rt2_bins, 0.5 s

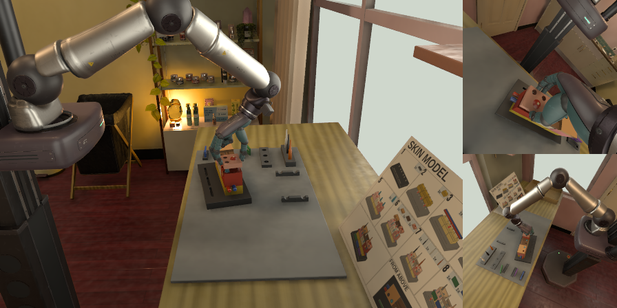R 502 129 138, -1 0 -100, -98 -18 1, 47, tips 16 15 124, 25 77 125, 7 77 125, -10 43 56, -22 41 51. Base. Camera 516 -834 615, -1 90 -43, 100 -1 -4

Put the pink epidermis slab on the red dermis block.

0 128 129 120 128 128 128 169 128 128 128 128 128 128 128 128 128 128 128 128 128 128 128 128 128 128
